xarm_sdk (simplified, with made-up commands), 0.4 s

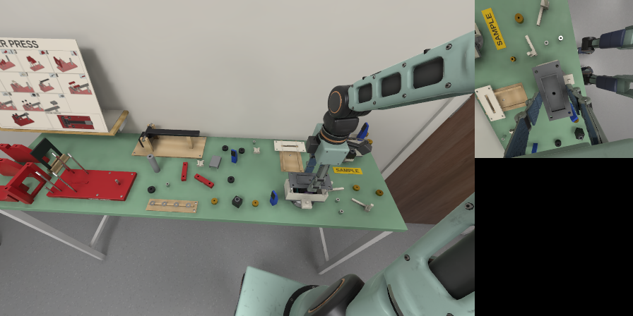R 403 36 126, 0 1 -100, -97 -22 0, 57. Base. Camera -6 157 654, 61 18 -77, 29 -96 0
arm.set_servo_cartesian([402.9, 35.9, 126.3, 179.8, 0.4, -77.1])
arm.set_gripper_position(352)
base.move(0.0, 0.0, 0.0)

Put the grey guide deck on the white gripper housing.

arm.set_servo_cartesian([401.9, 36.5, 115.9, 179.9, 0.4, -77.1])
arm.set_gripper_position(291)
